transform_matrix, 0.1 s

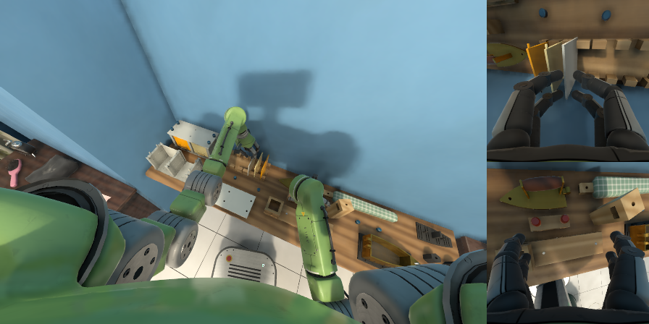R 380 -220 983, 24 -33 -91, -34 -91 24, 126, tips 18 -74 147, 18 74 147, -18 74 147, -18 -74 147. L 602 58 968, 3 -29 -96, 30 92 -26, 14, tips 19 15 146, 18 -15 146, -18 -15 147, -18 15 146. Base. Camera 102 11 1651, 54 9 -84, 17 -99 0
right matrix: 0.907 -0.343 0.244 0.380 -0.255 -0.908 -0.332 -0.220 0.335 0.239 -0.911 0.983; gripper: 0.126; thumb: 0.018 -0.074 0.147; index: 0.018 0.074 0.147; middle: -0.018 0.074 0.147; ring: -0.018 -0.074 0.147
left matrix: -0.954 0.298 0.033 0.602 0.277 0.917 -0.286 0.058 -0.115 -0.263 -0.958 0.968; gripper: 0.014; thumb: 0.019 0.015 0.146; index: 0.018 -0.015 0.146; middle: -0.018 -0.015 0.147; ring: -0.018 0.015 0.146
base: 0.000 0.000 0.000

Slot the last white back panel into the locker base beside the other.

right matrix: 0.907 -0.344 0.244 0.381 -0.255 -0.908 -0.332 -0.220 0.336 0.239 -0.911 0.982
left matrix: -0.959 0.280 0.055 0.605 0.249 0.916 -0.314 0.054 -0.138 -0.287 -0.948 0.967; index: 0.018 -0.015 0.147; ring: -0.018 0.015 0.147
